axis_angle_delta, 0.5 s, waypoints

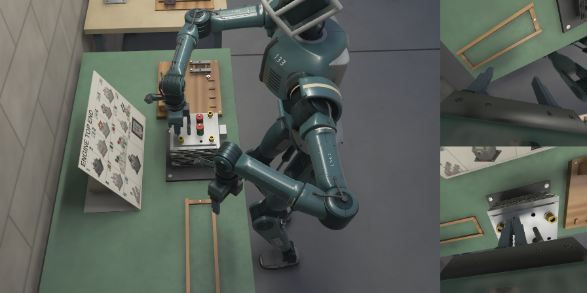R 444 74 157, 0 0 -100, 0 -100 0, 6. L 300 395 212, 0 -1 -100, -66 -75 1, 82. Base. Camera 367 1119 1382, -4 -62 -79, -100 6 1

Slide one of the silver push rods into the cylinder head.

right position: 0.0 0.0 -0.6; rotation: 0.89 0.08 -0.45 0.6; gripper: 0.4
left position: 0.0 0.0 0.0; rotation: 0.60 0.34 0.72 0.5
base: 0.0 0.0 0.0
